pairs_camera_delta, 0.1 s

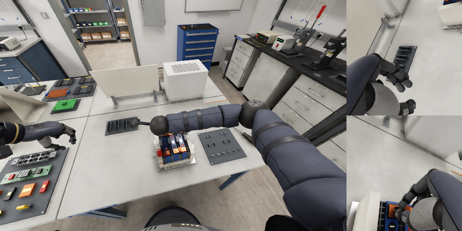R -50 87 652, -2 67 74, 15 -73 66, 0, tips 15 41 124, 16 57 126, 6 44 75, -10 41 66, -21 39 60. L -418 112 482, 0 68 74, -53 62 -57, 19, tips 15 -30 124, 24 -64 125, 7 -64 125, -10 -40 66, -22 -39 60. Base. Camera 675, 0 -67 -74

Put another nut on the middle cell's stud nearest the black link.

R: position x=+2 y=-9 z=-11 grip=+9 thumb thumb_x=+0 thumb_y=-11 thumb_z=+0 index index_x=-1 index_y=+7 index_z=+0 middle middle_x=+0 middle_y=+0 middle_z=+0 ring ring_x=+0 ring_y=+0 ring_z=+0 little little_x=+0 little_y=+0 little_z=+0 | L: position x=+0 y=+0 z=+0 grip=+1 thumb thumb_x=+0 thumb_y=+0 thumb_z=+0 index index_x=+0 index_y=+0 index_z=-1 middle middle_x=+0 middle_y=+1 middle_z=+0 ring ring_x=+0 ring_y=+0 ring_z=+0 little little_x=+0 little_y=+0 little_z=+0 | base forward=+0 left=+0 turn_left=+0.0
